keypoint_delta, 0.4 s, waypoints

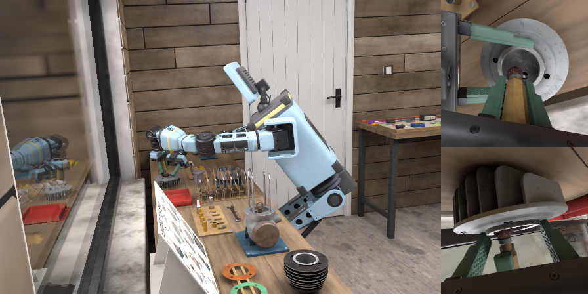R -317 609 2069, -41 53 -74, 88 0 -48, 68. L -334 584 2070, 11 97 21, -48 24 -84, 25. Base. Camera 672, -1 23 97, 100 6 0

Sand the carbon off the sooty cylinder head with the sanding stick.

R499509498510507501493507510 L525503496508495521484507480 B500500500
